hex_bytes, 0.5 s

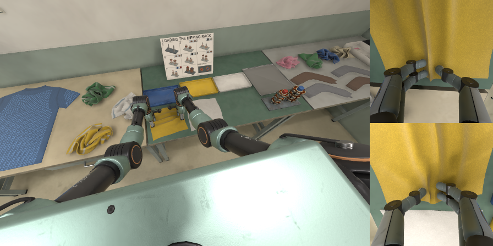R -32 751 470, -5 100 0, -24 -1 97, 19, tips 0 -19 145, 12 17 146, -12 19 146. L -219 754 418, 5 100 2, 24 1 -97, 15, tips 0 16 143, 12 -18 145, -12 -14 144. Base. Camera 769, 0 88 48, 100 0 0

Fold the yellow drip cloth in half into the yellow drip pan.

800800800800800800D88800800800800800800800800800800840809800800800C9E8007CE80680084B7F9800820803800800800
